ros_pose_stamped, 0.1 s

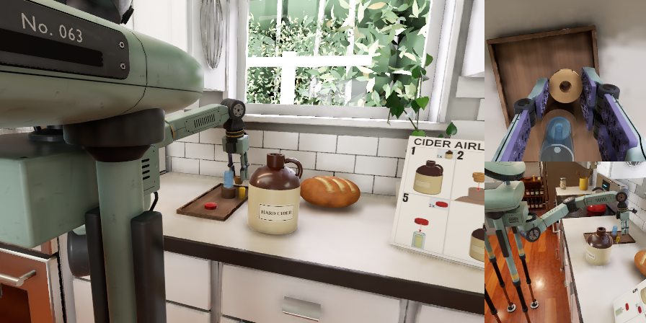R 875 -6 81, 22 -4 -97, -16 -99 0, 36. Base. Camera -143 -344 338, 93 30 -19, 31 -95 3
pose: {position: {x: 0.8748, y: -0.0063, z: 0.0809}, orientation: {x: 0.990, y: -0.077, z: 0.114, w: 0.011}}
gripper: {position: 0.0357}
base: {forward: 0.0000, left: 0.0000, turn_left: 0.000}

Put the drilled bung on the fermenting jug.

pose: {position: {x: 0.8574, y: -0.0368, z: 0.1339}, orientation: {x: 0.990, y: -0.086, z: 0.114, w: 0.012}}
gripper: {position: 0.0190}
base: {forward: -0.0001, left: -0.0001, turn_left: 0.000}
